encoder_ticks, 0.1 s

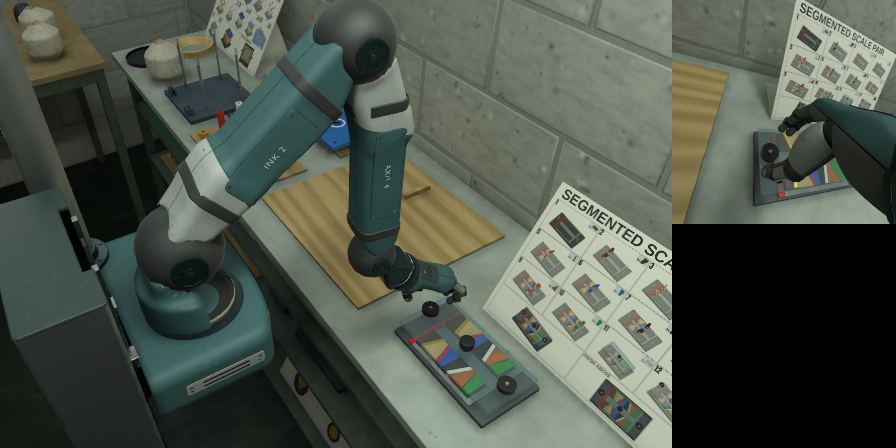R joints 7 41 140 -43 29, 478 -25 98, 17 27 -95, 87 -50 1, 59, tips 15 11 125, 24 83 126, 6 88 126. Torso joints 789. Base. Camera -55 -600 939, 38 65 -65, 86 -52 -2
2133,2513,3644,1563,2372,59,15,11,125,24,83,126,6,88,126,789,0,0,2048

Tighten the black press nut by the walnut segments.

2123,2381,3692,1674,2208,61,15,9,125,24,85,126,6,85,125,789,0,0,2048
